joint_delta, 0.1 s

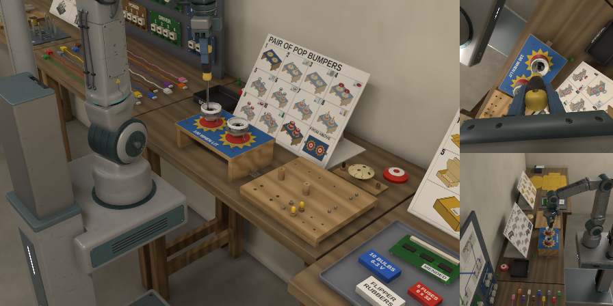R joints -13 -6 0 112 -3 73 -114, 397 72 270, 2 -4 -100, 79 62 -1, 31. Torso joints 510. Base. Camera -474 -1009 821, 56 63 -53, 75 -66 1

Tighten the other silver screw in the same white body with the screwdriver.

R485495484508503488281491 B500500500
